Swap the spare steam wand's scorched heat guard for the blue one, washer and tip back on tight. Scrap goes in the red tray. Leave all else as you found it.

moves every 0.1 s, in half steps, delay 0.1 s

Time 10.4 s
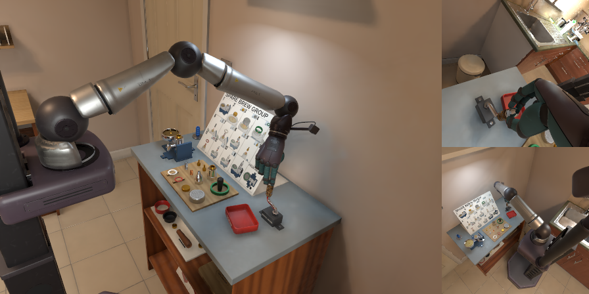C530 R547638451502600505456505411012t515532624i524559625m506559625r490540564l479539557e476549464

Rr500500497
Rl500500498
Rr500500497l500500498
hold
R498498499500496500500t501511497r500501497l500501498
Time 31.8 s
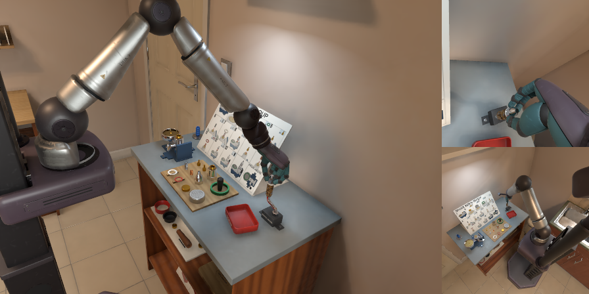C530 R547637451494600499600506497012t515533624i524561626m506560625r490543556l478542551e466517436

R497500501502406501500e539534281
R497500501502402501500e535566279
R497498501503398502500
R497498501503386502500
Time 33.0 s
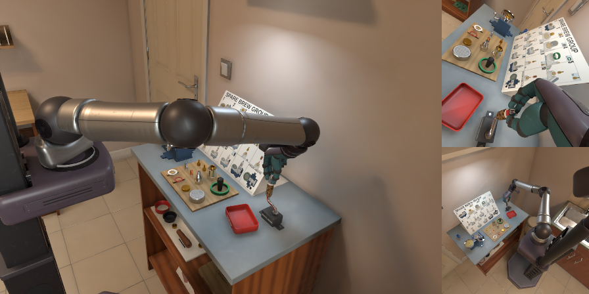C530 R547637451504600495450507586012t516533624i523560626m506559625r490543556l478542551e488565394

R495498497499360504500
R495496497498378503500
R495496497498402503500t500510497
R495496497499436502500t500504499i500497499m500498499
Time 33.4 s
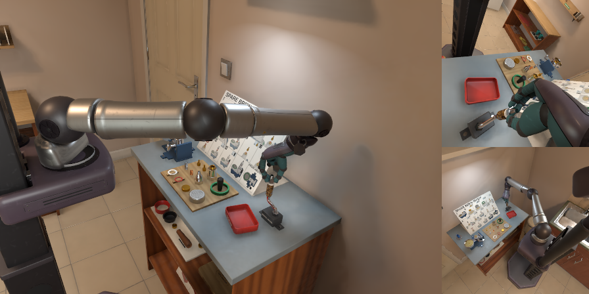C530 R547637451506600499404506526012t516533624i524561626m506560625r490543556l478542551e493570415

Rt500499500i500501500m500501500
R497498498499488502500t500497500i500503500m500503500
Rt500496500i499505500m500505500
R497498498t500493500i500507500m500507500r500499504l501498503
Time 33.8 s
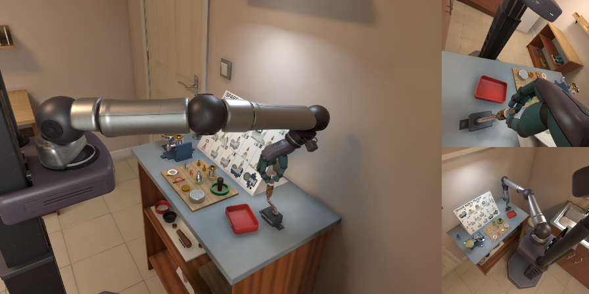C530 R547637451506600500400506505017t516531624i524563626m506562625r490543556l478542551e493570419

Rt500496500i500505500m500506500l500499503
Rm500503500r500498507l500499503
Rl501498506
Rr499500504l501498505
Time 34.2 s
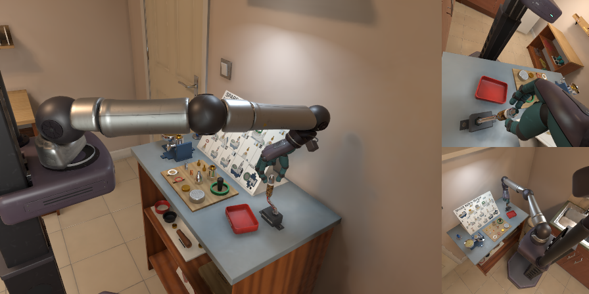C530 R547637451505600500400505505027t516526624i524568626m506568625r490541561l478541554e493570419

Ri500499500r500500502
Rr500500502l500500502
hold
hold
Rr500499501
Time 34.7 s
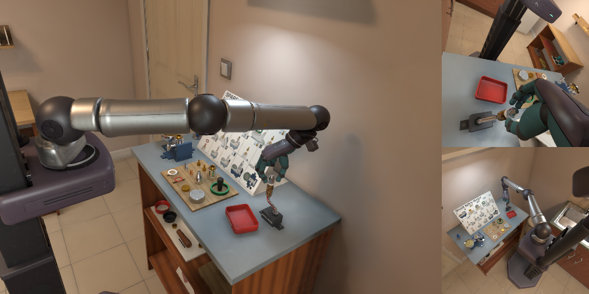C530 R547637451505600500400505505027t516526624i524567626m506568625r490540566l479539559e493570419

hold
R497500501
hold
hold
R496498499
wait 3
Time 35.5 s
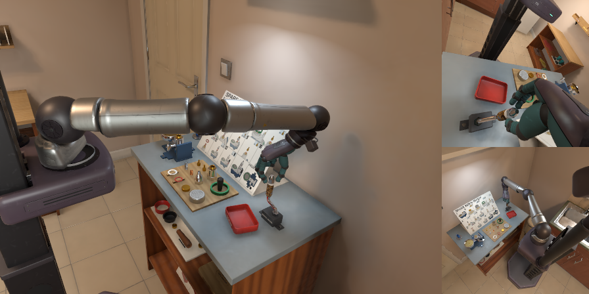C530 R547637451505600499400505505027t516526624i524567626m506568625r490540566l479539559e493570419

R497498501500524500500e498508482
R497498501500550500500
R498500499500588500500
R498498499501616498500
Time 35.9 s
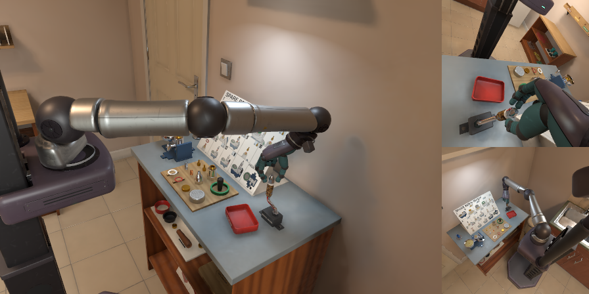C530 R547637451505600498404506529027t516526624i524567626m506568625r490540566l479539559e492571413

R497498501501634498500
R497496501503642499500e456460356
R496496502503644499500
R498496503503646499500
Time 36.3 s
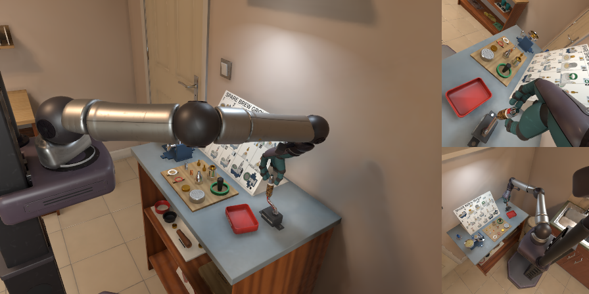C530 R547637451503600494454507588027t516526624i524567626m506568625r490540566l479539559e486564390

R496496502503646499500
R497496501503646499500
R497498501503646499500
R496500499501642498500
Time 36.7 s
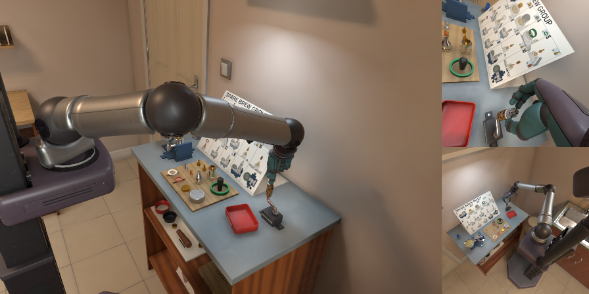C530 R547637451497600494536507593027t516526624i524567626m506568625r490540566l479539559e477546382

R497500498502628497500
R497498498502614497500
R499496494501604496500
R501492496499598497500e466422715
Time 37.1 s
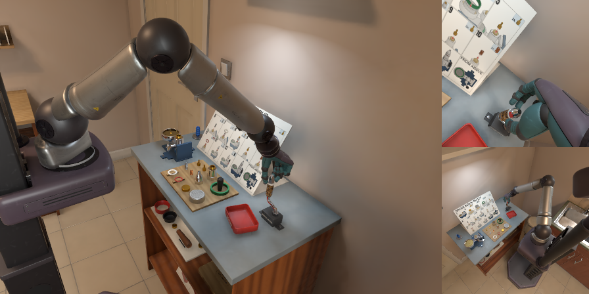C530 R546638451493600498587507548027t516526624i524567626m506568625r490540566l479539559e471523407

R503490495498596496500e462452714
R502488497498594496500e458480702
R502490497498600496500e456506698
R502490497497606498500
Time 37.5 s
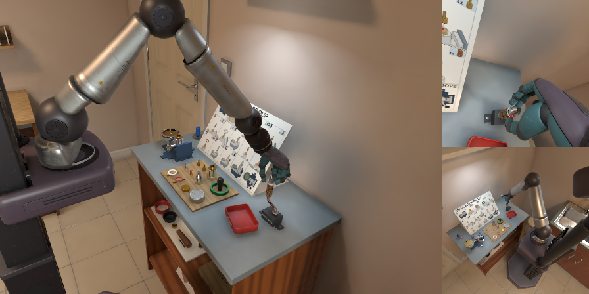C530 R547638451493600501600507494027t516526624i524567626m506568625r490540566l479539559e465518440

R502490497497616498500
R501492498497628498500
R498494499497626498500
R497496501497610498500
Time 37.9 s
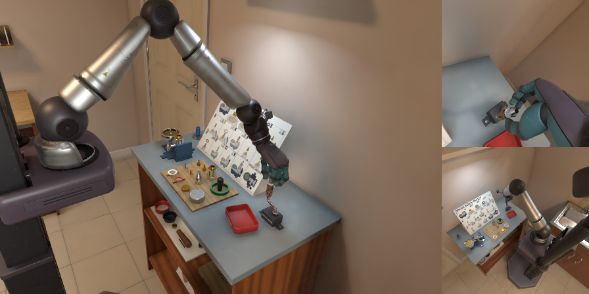C530 R547637451496600505572506431027t516526624i524567626m506568625r490540566l479539559e460526464

R497498501497580501500t499504500i500494500m500495500
R497498501497546501500
Rt500504500i500494500m500495500
Rt500504500i500493499m500495500
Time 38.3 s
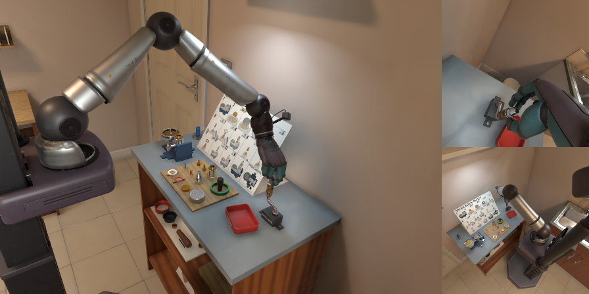C530 R547637451498600505543505410018t515530624i524562626m506563625r490540566l479539559e461532470

Ri500498499m500495500
Rt500503500m500497500
Rt500501500i499497499m500499499
Rt500504499i499495499m500497498r500500499l500500499
Rt500505498i499494499r500500497l501500497
hold
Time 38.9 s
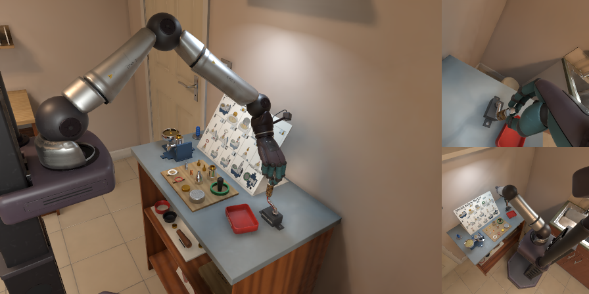C530 R547637451498600505543505410014t515532624i524561626m506561625r490540566l479539559e461533470

Rt501506499m500496499r500500497
Rt501506498m500495498r500500497l500500498
Rt501507498i499494498l500500498
Rr500500497l500501498
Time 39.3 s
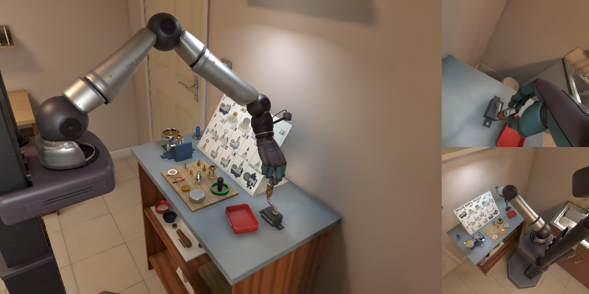C530 R547637451498600504543505410013t515533624i524560626m507561625r490540562l479539556e461533470

Rr500500497l501501498
Rl501501498
R498498499500498500500
R498498499500480500500r500501498l500501498
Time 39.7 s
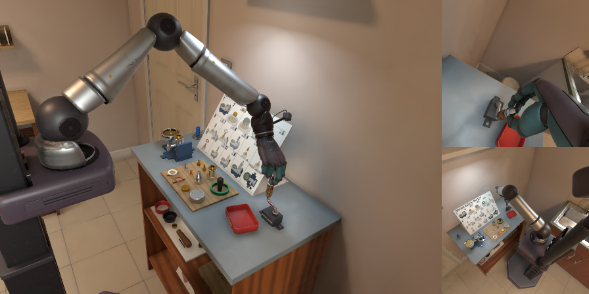C530 R547637451498600504543505410013t515533624i524560626m507561625r491540559l479540553e461533470

R498498499500454500500
R498498499502420501500
R498498499502392501500i499495499r499501499l499501499
R497498501502376501500
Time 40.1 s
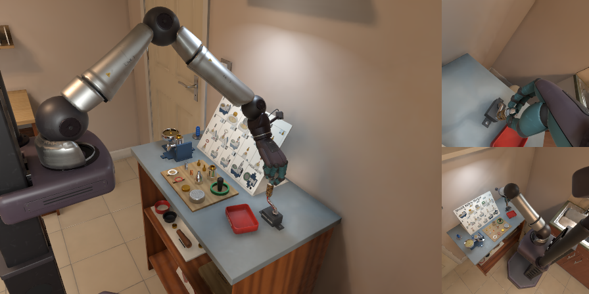C530 R547637451495600504574506433013t516533624i524559625m507560625r490541557l479541551e460526465

R497500501501372498500
R496500502501380498500r500502499
R496498502501390498500
R496498502501400498500e541494299
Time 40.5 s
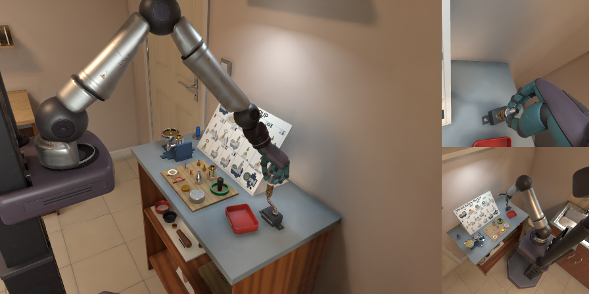C530 R547637451494600499600506497012t516533624i524559626m507561625r490543556l478542551e465517440

R497498501503404499500e539520288
R497498501503406499500t499506499
R497498501503404499500e531576288
R497496501503392499500
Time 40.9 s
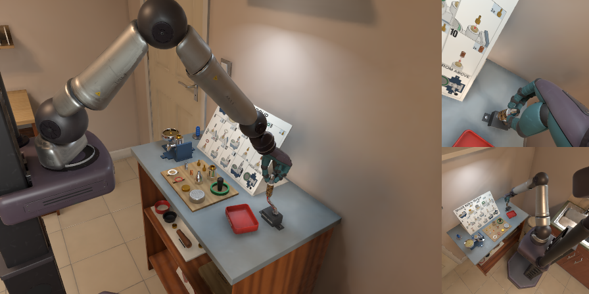C530 R547637451495600496586507550011t515533624i524558625m507561625r490543556l478542551e471523406

R497494501504378501500
R499494497504368501500t500507498i500499499
R501494496504364501500
R499494497504362501500
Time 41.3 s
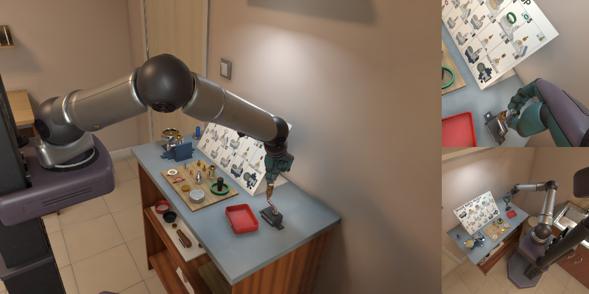C530 R547637451498600493530507595012t516532624i524557625m507560625r490543556l478542551e477547381

R498496496503360502500t498508497m499497499
R497496498502360501500t497507498
R497498498501360503500t496507498
R496498499501360503500
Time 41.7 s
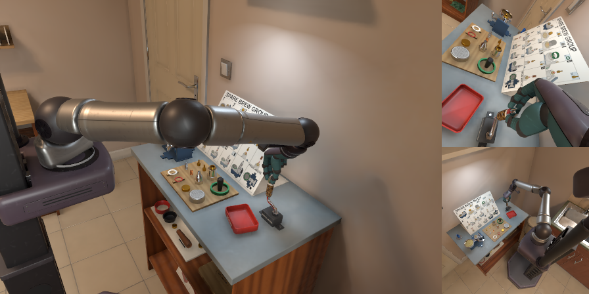C530 R547637451504600495452506587011t517533624i524558625m506560625r490543556l478542551e486563390

R496498499501362503500
R496496499499378502500
R494496501498402503500
R496496502498436503500
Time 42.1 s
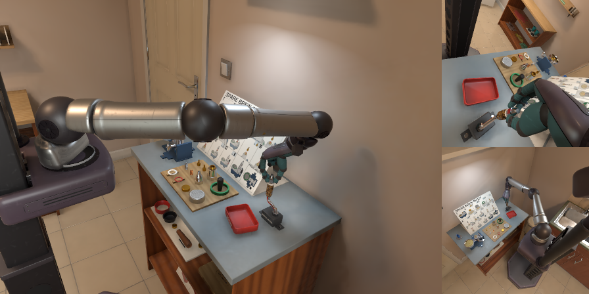C530 R547636451506600499406506534011t516533624i524558625m506561625r490543556l478542551e492569411

hold
hold
hold
hold
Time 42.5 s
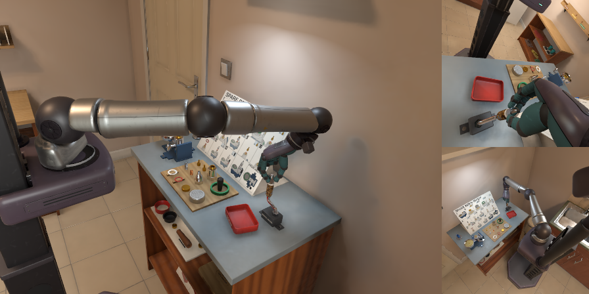C530 R547636451505600500402505520011t516533624i524558625m506561625r490543556l478542551e493570416

R494488501t496506498
R494478501
R494468501
R496468499
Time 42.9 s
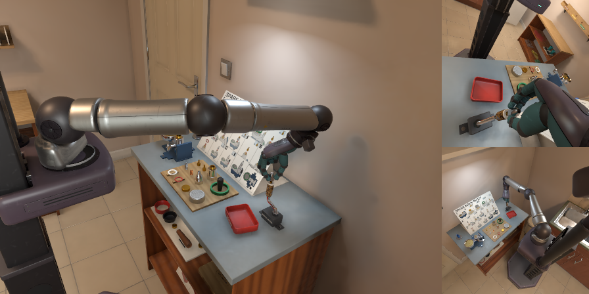C530 R547634451505600499402505520011t513533624i524557625m506562626r490543556l478542551e492569416

R496476499t500504499i500500501
Rt501503499r500500501l501499501
Ri500501500
Rt501502499i499499499m500496498r500499502l501499502
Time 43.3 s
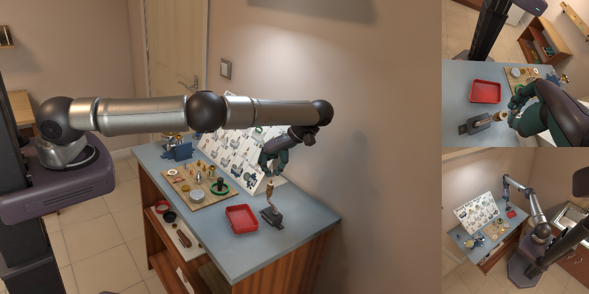C530 R547631451505600499402505520012t513533624i524558626m506561626r490543557l478541552e492567416

Rm501497499r500499502
Rr500499503l501499502
R483500493500506500500t500504499e493494467
R457502481498520499500t501505499i500499500r500500501l500500501e484476415
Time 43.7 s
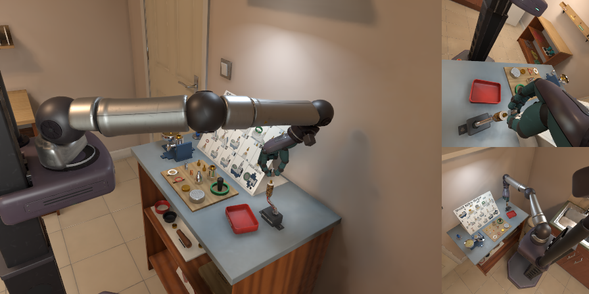C530 R547631451505600499402505521012t514532624i523558625m507561626r490542559l479540554e492567415

R432502469499534497500r500500499
R410512462501540498500i500498499m499496498l500501499
R392540460501542498500t500506499r500501498
R381568462502542497500i499497499m499495498l500501498
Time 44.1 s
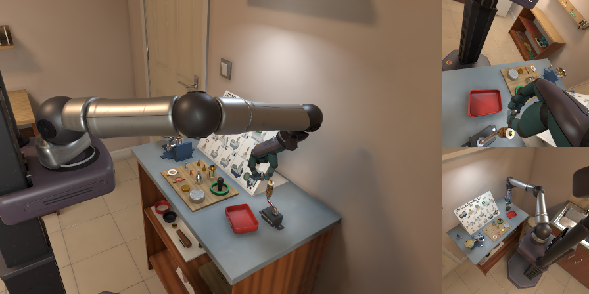C530 R534634445506600497409507540012t514532624i524557625m506561625r490542559l478541553e486560392

R374586463502542497500t500507498r500501498e434492371
R371590463504544498500
R371594463503546499500l500500499
R377594465503548502500
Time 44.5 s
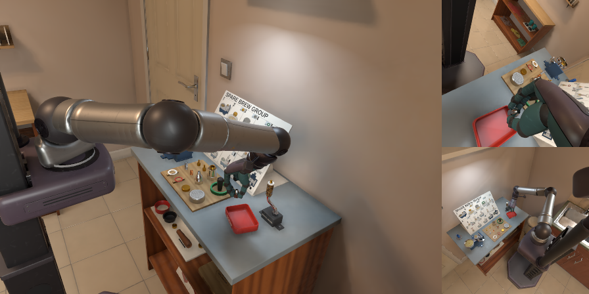C530 R513649438507600496422508562011t514533624i523557625m506561625r490543557l478542552e475558372

R391592469501544506500
R413588476501538506500
R445582485e484540470
R473570494e497546483
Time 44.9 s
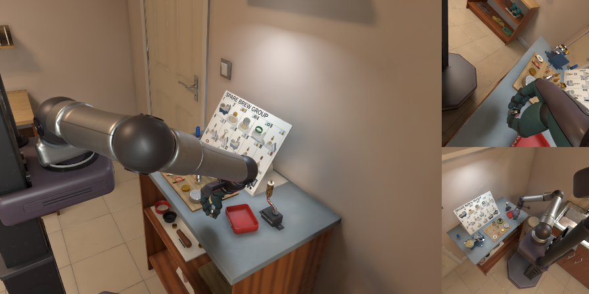C530 R498664433504600495438506578011t514533624i523557625m506561625r490543557l478541551e468562362

R489552498e507538497
R497534501500502500500
hold
R497506501
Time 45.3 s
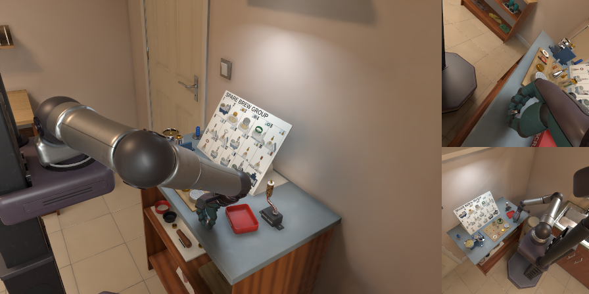C530 R497672433503600495439505579011t514533624i523557625m506561625r490543557l478541551e469567362

hold
hold
hold
Rt500504499i500498499m500497499
Rt500501500i500499500m500499500
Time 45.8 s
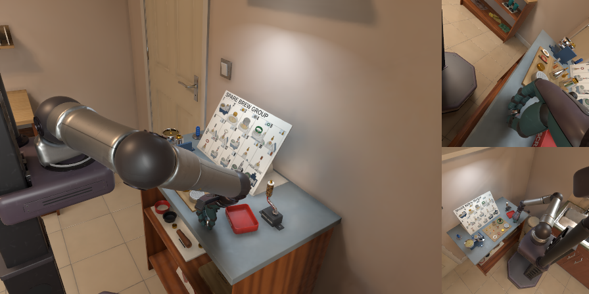C530 R497672433503600495439505579011t514533624i523557625m506561625r490543557l478541551e469567362

Rt500498500i500502500m500502500
Rt500496500i500504500m500504500
Rt500492500i500511500m500509500r500499501l500499501
Rt500492500i500511500m500508500r500498504l501499504
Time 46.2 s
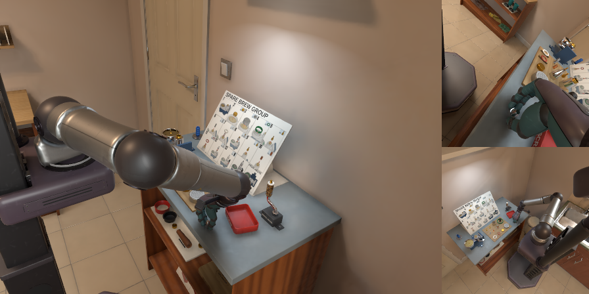C530 R497672433503600495439505579020t514529624i523561625m506565625r490542557l478541551e469567362

Rt501495501r500499504l500499503
Rr500499503l501499505
R497486501i500501501r500499505l501499504
R497454501r500499505l501499504
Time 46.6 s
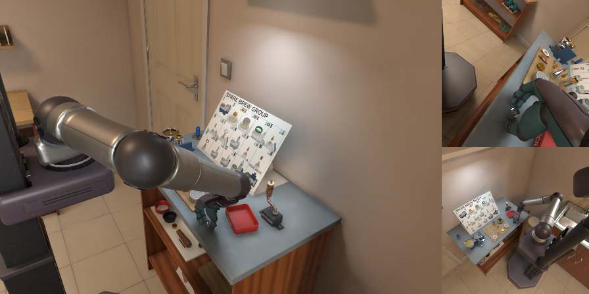C530 R497672433503600495439505579032t515523625i523570625m506570625r490541562l479539557e469567362

R497436501
R497448501l500500502
Rl500500501
hold
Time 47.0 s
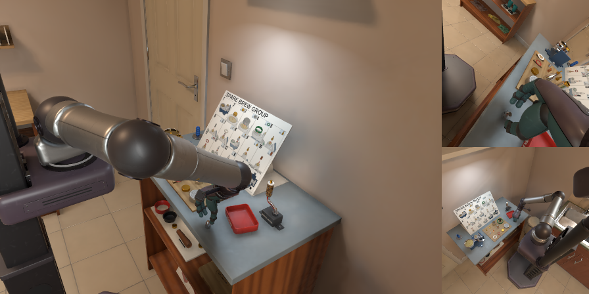C530 R497663433503600495439506579032t515523625i523570626m506571625r490540565l479539560e467561361

Rr500500501
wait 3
Rt500499500i500501500
R498498499t500493501i500509502m500493495
Rt500482501i497521501m499481482
Rt500471499i494529499m500473462
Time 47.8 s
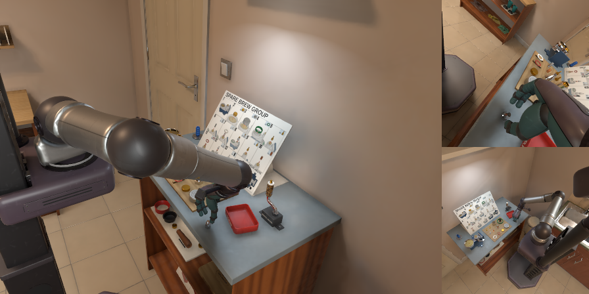C530 R497663433503600495439505579036t515520625i523575627m506567623r490540566l479539560e467561361

Rt500471497i493527496m501480460
Ri494516496m501492469
Ri497507498m501499487
Rm500500495
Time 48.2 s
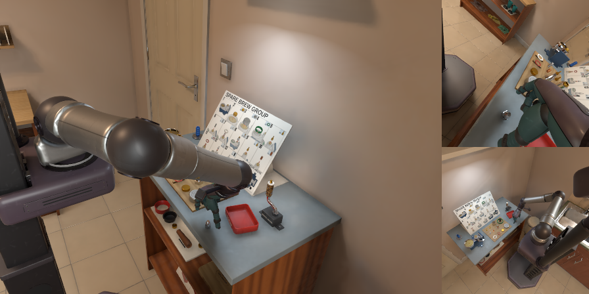C530 R497663433503600496439505579069t515490623i516605624m506543579r490540566l479539560e467561361

Rm500501497
Rm500501497
hold
hold
hold
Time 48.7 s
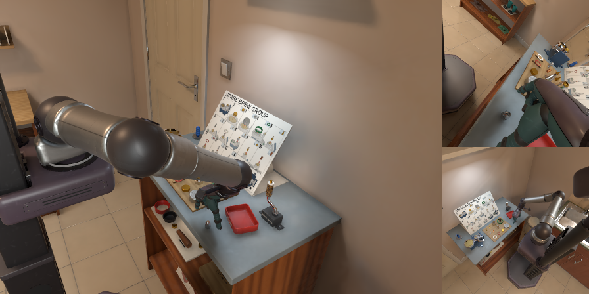C530 R497663433503600495439505579072t515488623i515606624m506544574r490540566l479539560e467561361

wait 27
R534468510506526499500t500515502i500490502
R569436519509554497500t500517499i500488502
R595408527509574497500t500516497i500488501
R599400532507578497500t500511491i500489494e483448503
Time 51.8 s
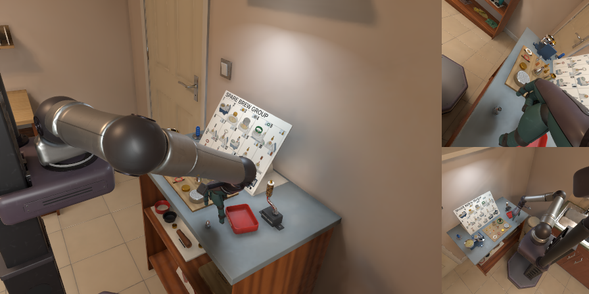C530 R506655436503600498459503591050t515504623i515594626m506544574r490540566l479539560e465557360

R598396536504578501500t501511484i500489489
R598396540503578502500t501510486i501488483
R597398542503578502500t501511490i501490487
R598408540502578501500t500509497i501490493
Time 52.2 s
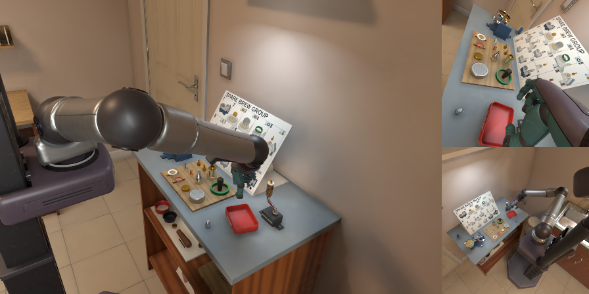C530 R523638442502600499504501600029t516517607i516578610m506544574r490540566l479539560e464546365

R603438539502580501500t500506499i500495498
R607474537502580501500i500495500
R599512532502572501500
R584534524503560499500i500497500
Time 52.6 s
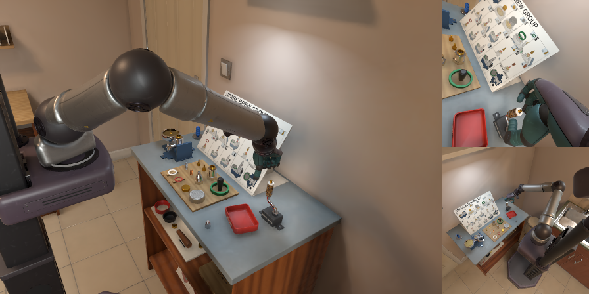C530 R541631449499600499548501588020t516523606i517571608m506544574r490540566l479539560e469536378

R553532514501538498500
R526522505t500497500
R504526501t500500499i500497499m500500499r500500498l500500499
R498540499t501501500i500500499m500499500r499500500l501500500
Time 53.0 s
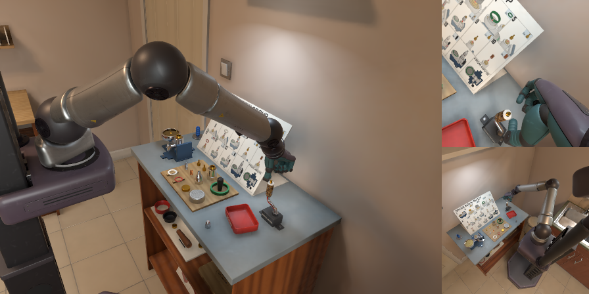C530 R548636451500600500562500579020t516522606i517569608m506544574r490540566l479539560e473536385

R497546501500500500500i500501500l501500500
R497540501t501504501i501496501m500500501r500500501l500500501
R497524501t500504500
Rt500504500
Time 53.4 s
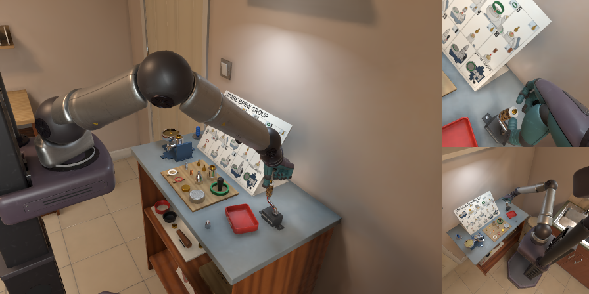C530 R548643451499600500562501579014t517526607i518566608m506543574r490540566l479539560e475540385

Rt500503500i500494500
Ri500494499
Rt500502500
Rt500503500i500499500
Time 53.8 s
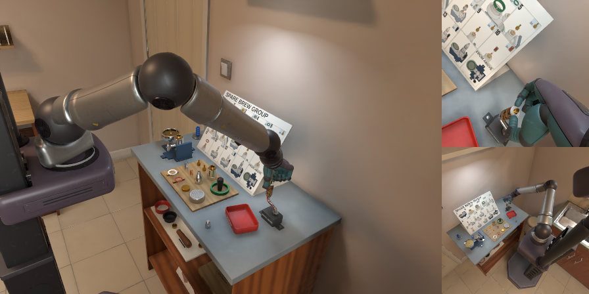C530 R548644451500600500562500579009t517528607i518561608m506544575r490540566l479539560e476540385

Rt500501499i500498499m500500499r500500499l500500499
Rt501502498i501496498m500500497r500500497l501500497
hold
Rt501503499i501495498m500500497r500500497
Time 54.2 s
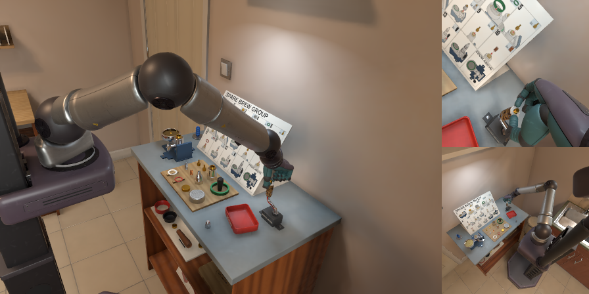C530 R548644451500600500562500579008t518529606i518561608m506544572r490540564l479539558e476540385

Rt500503499m500500497r500500497l500500497
Rm500500497r500500497
Rm500500497r500500497
Rm500500497r500501497l500501498
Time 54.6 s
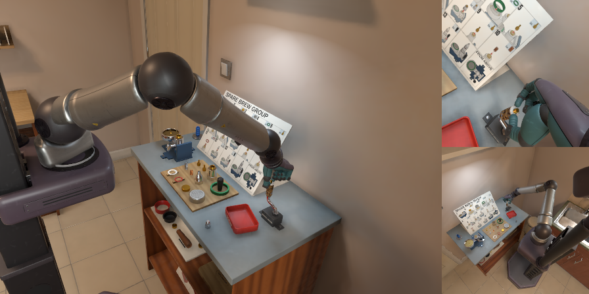C530 R548643451500600500562500579007t518530607i518561608m506544569r490540561l479539555e476540385

hold
Rm500500497l500501498
R497494501m500501498r499501499l500501499
R497486501
R497470498
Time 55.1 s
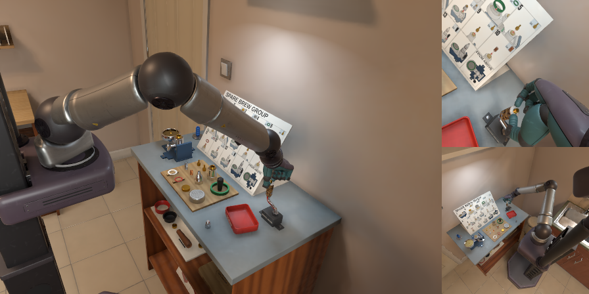C530 R548643451500600500562501579008t518530607i518561608m506544565r490541558l478541553e475539385

R493454493501504498500
R478456471503518499500
R456476435507540500500
R444516406506556499500
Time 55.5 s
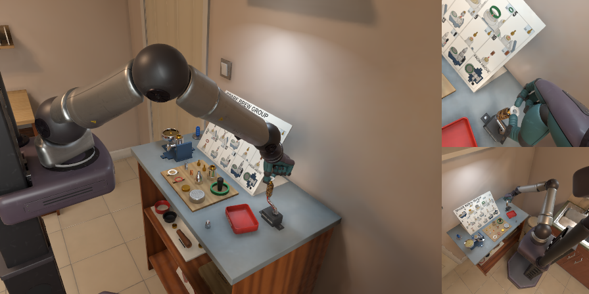C530 R546637448500600501566499575008t518530607i518561608m506545565r490541558l478541553e470532384

R443562393503564495500
R449596392499562494500
R454614395497558498500
R456618397496552502500
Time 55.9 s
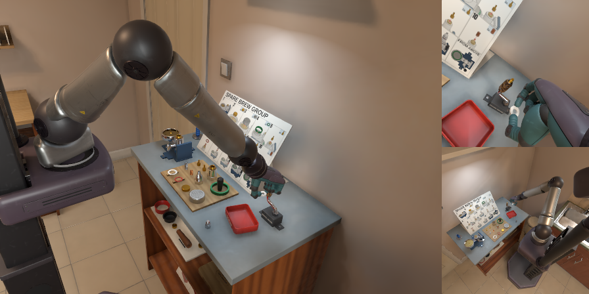C530 R538647431503600503588497547008t518530607i518561608m506545565r490541558l478541553e468528387

R457618402497546505500
R461612421497536505500
R474598449498522503500
R485578476
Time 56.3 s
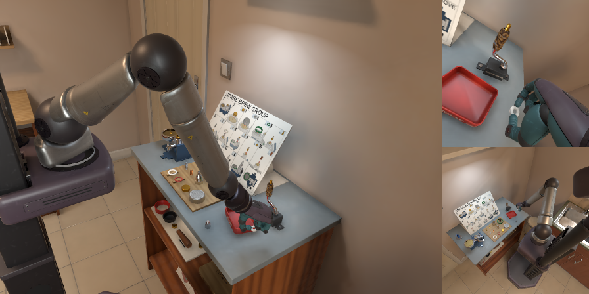C530 R531667415500600501597499523008t518530607i518561608m506545565r490541558l478541553e475537387

R493554493499504502500
R496532499
hold
hold
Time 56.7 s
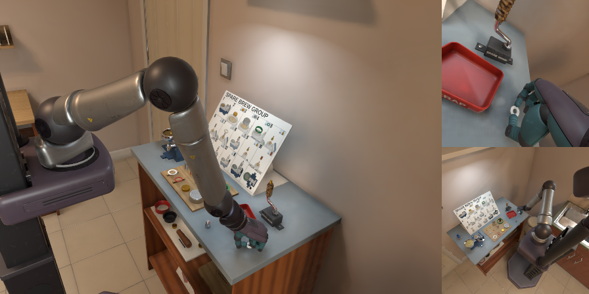C530 R531676414499600500598500520008t518530607i518561608m506545565r490541558l478541553e478543387

hold
hold
Rt499501499i500497499
Rt500499500i500499500
